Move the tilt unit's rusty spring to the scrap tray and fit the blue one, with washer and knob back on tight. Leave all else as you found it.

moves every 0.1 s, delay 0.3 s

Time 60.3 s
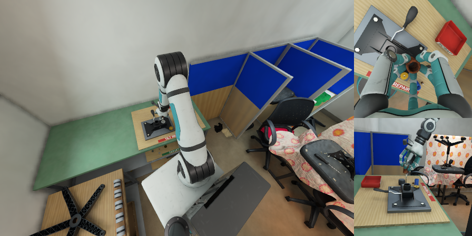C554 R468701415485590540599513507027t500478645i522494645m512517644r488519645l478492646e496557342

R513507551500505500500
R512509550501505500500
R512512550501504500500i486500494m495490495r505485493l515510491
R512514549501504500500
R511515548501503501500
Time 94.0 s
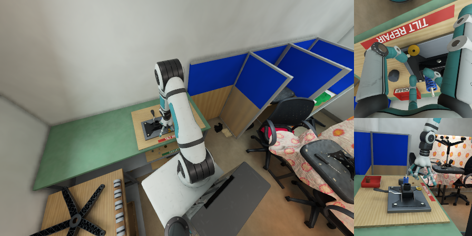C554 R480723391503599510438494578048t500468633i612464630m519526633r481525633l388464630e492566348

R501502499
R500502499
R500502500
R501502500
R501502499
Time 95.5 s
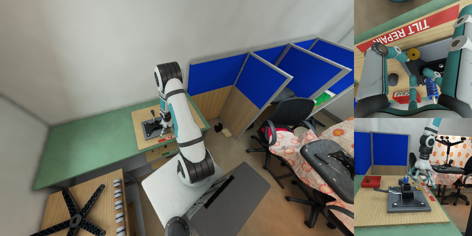C554 R481728391503599510438494578048t500468633i612464630m519526633r481525633l388464630e492570351

R501511499
R501512499
R500513499
R500512500
R501511499
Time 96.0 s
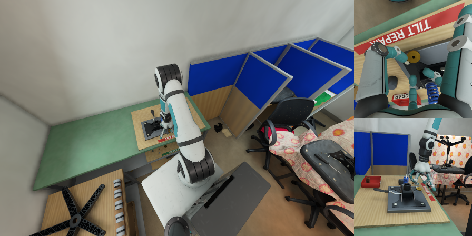C554 R481734391503599510438494578048t500468633i612464630m519526633r481525633l388464630e491575354

R501509499
R501508499
R500506500
R501504500
R501502499
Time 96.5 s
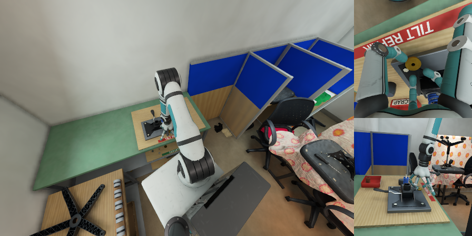C554 R481739391503599510438494578048t500468633i612464630m519526633r481525633l388464630e490580356

hold
hold
hold
R501501499
R501502499
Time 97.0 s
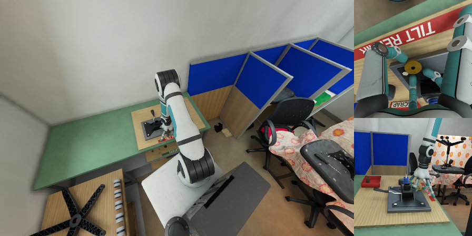C554 R481741391503599510438494578048t500468633i612464630m519526633r481525633l388464630e489581357

hold
hold
Rt500503500m498498500r502497500
Rt500504500m497496500r503496500
Rt500504500
Rm497496500r503496500
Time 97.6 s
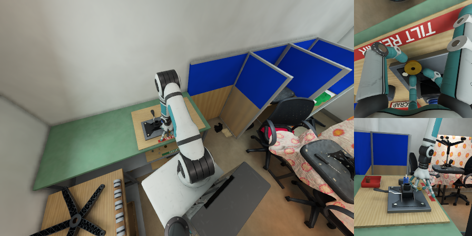C554 R481742391503599510438494578047t500469633i612464630m518525632r481525632l388464630e489582357

Rt500503500m497496501r503497501
Rt500506500r503497501
Rm497496500r503497501
R501501499t500501499m499499499r501500500
Rt500502497i499500501m498497497r502498498l501500501
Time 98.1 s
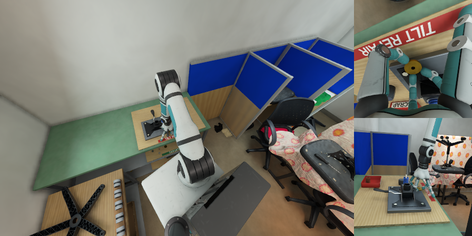C554 R481742391503599510438494578034t500474633i612464630m515520633r485520633l388464630e489582357

Ri496501504l504501504
Rt500504498i494502505m497497498r502497499l506502505
Ri493502505l506502505
Ri494502505l506502505
Ri494502504l506502504
Ri494502504l504502503
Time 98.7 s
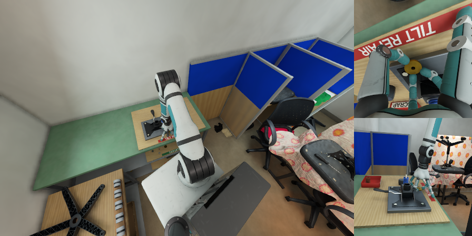C554 R481742391503599510438494578033t500475633i607465635m514520632r486519632l393465634e489582357

R501499499i497501502
R501496499i496501502l503501502
R501493499
R500491499
R500490499i497501502r502498498l502501501
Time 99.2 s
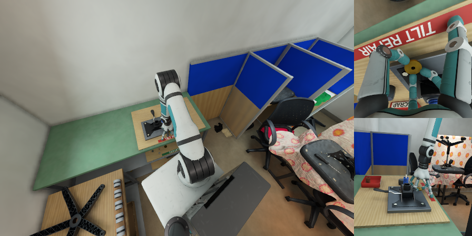C554 R481741391503599510438494578033t500475633i599468640m514520632r486519633l399467639e489581357

R500490500
R501490500l502501501
R501489499m499497498l503501501
R501490499
hold
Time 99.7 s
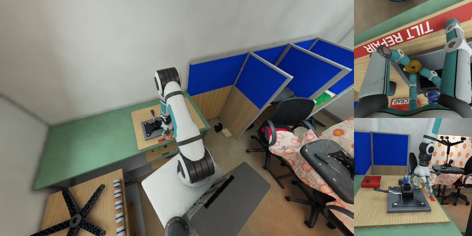C554 R480737391503599510438494578032t500476632i594469643m513520632r486519632l403469641e490577355

hold
hold
hold
hold
R501495500
R501490500
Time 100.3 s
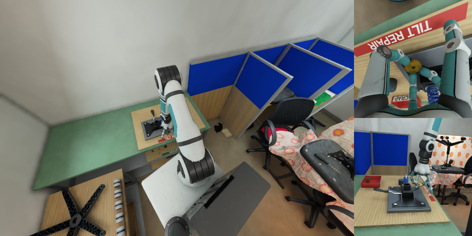C554 R481734391503599510438494578032t500476632i594469643m514519632r487519632l406470642e490575354

R500482499
R500475499500500501500
R501468499501500502500
R501464500501500503500
R500462501501500504500
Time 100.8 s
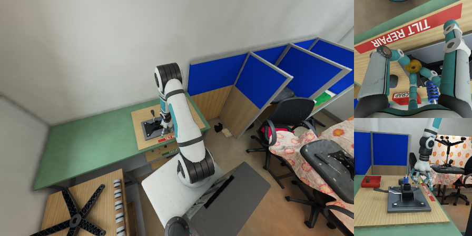C554 R480727391503599510438494578032t500476632i594469643m514519632r487519632l406470642e492569350

R498462504501500505500
R493466510501500505500
R488473518501500505500
R483482525501500505500
R480490528501500504500
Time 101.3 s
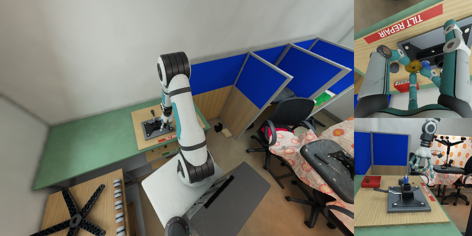C554 R478707393495599513439487578032t500476632i594469643m514519632r487519632l406470642e498555340

R481497526501500503500
R484500522
R489500515
R493499509
R497499504
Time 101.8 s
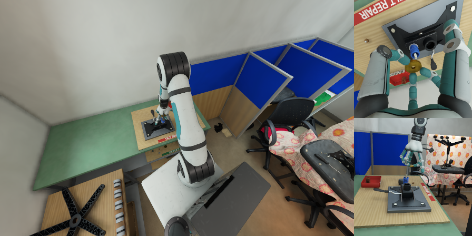C554 R468702407489598514440482578032t500476632i594469643m514519632r487519632l406470642e496558342

hold
hold
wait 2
R501504499
R501509499
R501517499
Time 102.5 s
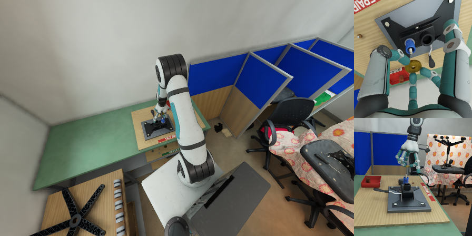C554 R466702410489598514440482578032t500476632i594469643m514519632r487519632l406470642e495559343

R501522499t500502499m499497499r502497498l501500501
R501520499
R501514499
R501510499
R501507499
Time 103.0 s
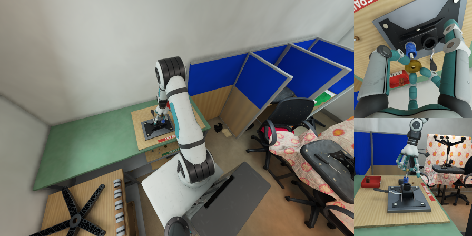C554 R466711410489598514440482578032t500476632i594469643m514519633r487519632l406470643e493565348

R501504499
hold
hold
hold
R501501499
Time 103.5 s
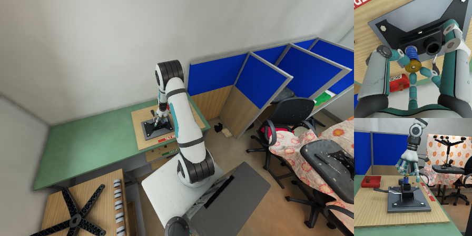C554 R466716410489598514440482578032t500476633i594469643m514519633r487519632l407470643e493568349

R501504500
R500506500
R500506499
hold
hold
hold
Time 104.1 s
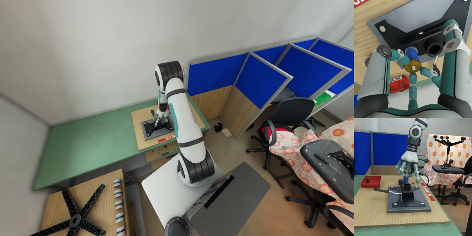C554 R466718410489598514440482578032t500476633i594469643m514519633r487519632l407470643e492570351

R501499500t500501499m498498498
Rt500501500m499499500r501499500
Rt500499500m500501500r500501500
R501499499m501501500
Rt500499500m501501500r499501500
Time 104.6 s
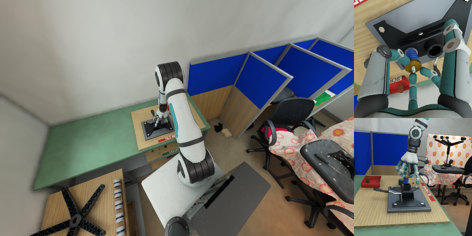C554 R466719410489598514440482578032t500475633i594469643m514519633r487519632l407470643e492570351

Rt500499500m501501500r499501500
Rt500497500i505498497m502503500r497503500l494498497
Rt500494501i512496492m504506500r495506500l488496492
R501497499501500499500t500491505i512496491m506508504r494508504l487496491
R500493499501500498500t500493504i511496491r495507505l489496492
R500488499500501497500i509497493l491497493
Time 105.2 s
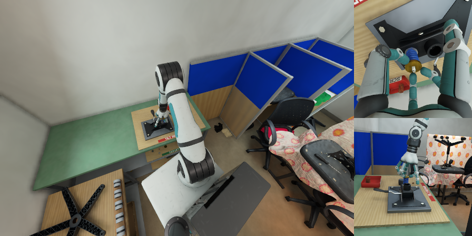C554 R466719410489598514440482578038t500472633i596469642m516521633r485521632l404469642e492570351

R501484499499501496500m501502501l494498495
R500480500496500496500i503499497
R500478501492500496500i501500499
R500481501491500496500i501500499l499500499
R500485500492500497500i504499497
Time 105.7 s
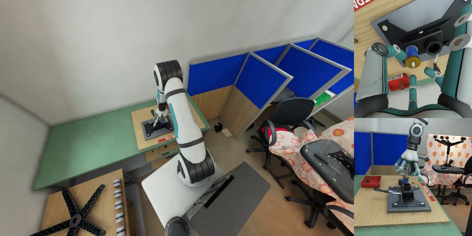C554 R466713410494599514440485579055t500464637i612463630m521529637r479529637l389464631e492566348

R500489499495500498500
R501493499497500499500i502500498l498499498
R501496500
Rl498499498
hold
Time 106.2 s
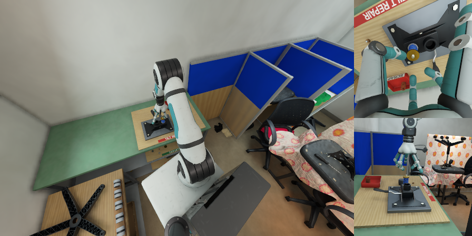C554 R466705409500600501439499579056t500464637i613463629m521529637r479529637l389464631e492565347

hold
Rt500497502i498500501m501502502r499502501l502501501
Rt500485509i492502507m508512509r492512508l508503507
Rt500466512i483505513m520527512r480527512l517506512
Rt500456507i477507515m527537507r473537508l522507514
Rt500464500i480507511l520506511
